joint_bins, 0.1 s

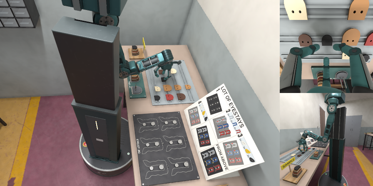R joints 67 8 106 32 -90 131, 277 -319 52, 0 1 -100, -98 20 1, 44, tips 0 -30 153, 26 15 153, -26 15 153. Torso joints 776. Base. Camera -618 -240 979, 60 4 -80, 19 -98 10

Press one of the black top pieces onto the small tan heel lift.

128 130 123 128 130 126 77 128 128 128 128 128 128 128 128 128 128 128 128 128
